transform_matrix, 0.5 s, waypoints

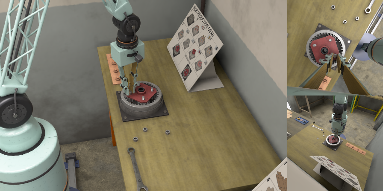R 210 -473 896, 0 0 -100, -33 94 0, 16. Camera -1043 -289 1938, 74 -15 -65, -21 -98 -1
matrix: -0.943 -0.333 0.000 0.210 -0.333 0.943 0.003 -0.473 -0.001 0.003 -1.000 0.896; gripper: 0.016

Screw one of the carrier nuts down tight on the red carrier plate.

matrix: -0.996 0.085 0.001 0.209 0.085 0.996 0.003 -0.475 -0.001 0.003 -1.000 0.896; gripper: 0.008
